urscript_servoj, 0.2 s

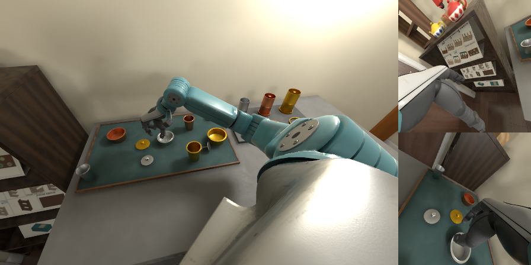R joints 35 46 -18 110 50 -78 8, 525 -292 894, 0 0 -100, 93 36 0, 18, tips 15 23 125, 15 70 125, 6 44 74. L joints 117 61 -103 120 66 -70 64, 516 257 1015, 0 0 -100, -100 0 0, 96, tips 15 12 123, 21 -106 124, 4 -106 125. Torso joints 271. Base. Head -52 45. Camera 133 -64 1329, 44 -55 -71, -79 -62 0
servoj([0.6160, 0.7988, -0.3170, 1.9172, 0.8784, -1.3680, 0.1424]) # right
rq_move(206) # right
set_thumb([0.015, 0.023, 0.125]) # right
set_index([0.015, 0.070, 0.125]) # right
set_middle([0.006, 0.044, 0.074]) # right
servoj([2.0375, 1.0720, -1.7990, 2.0977, 1.1470, -1.2149, 1.1222]) # left
rq_move(0) # left
set_thumb([0.015, 0.012, 0.123]) # left
set_index([0.021, -0.106, 0.124]) # left
set_middle([0.004, -0.106, 0.125]) # left
set_torso([0.271])
set_base([0.000, 0.000, 0.0000])
set_head([-0.9037, 0.7868])

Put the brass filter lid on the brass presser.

servoj([0.7040, 0.6874, -0.3927, 1.8385, 0.6952, -1.4100, 0.2956]) # right
set_thumb([0.015, 0.024, 0.125]) # right
set_index([0.015, 0.070, 0.126]) # right
servoj([2.0372, 1.0727, -1.7989, 2.0976, 1.1474, -1.2139, 1.1218]) # left
set_head([-0.9026, 0.7865])
